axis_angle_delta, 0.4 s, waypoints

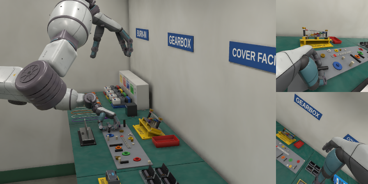R 630 -289 540, 0 0 -100, 100 0 0, 119, tips 21 -14 152, 30 130 154, 6 130 155. L 753 279 10, -18 -65 -74, -96 27 0, 11, tips 24 -36 133, 26 -80 135, 9 -54 93. Base. Camera 266 -1655 691, 32 92 -22, 94 -34 -2

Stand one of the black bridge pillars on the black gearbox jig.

left position: 0.1 -0.1 -0.4; gripper: 1.1; thumb: 0.0 0.0 0.0; index: 0.0 0.1 0.0; middle: 0.0 0.0 0.0
base: 0.0 0.0 0.0
